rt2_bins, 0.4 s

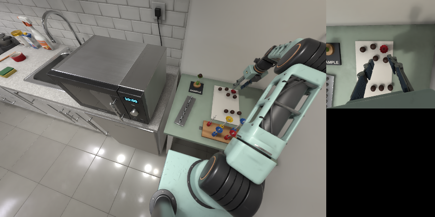R 684 -196 114, 17 6 -98, 26 -97 -1, 50. Camera -14 155 722, 51 15 -85, 29 -96 0

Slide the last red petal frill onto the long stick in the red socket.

0 152 121 98 127 126 149 162
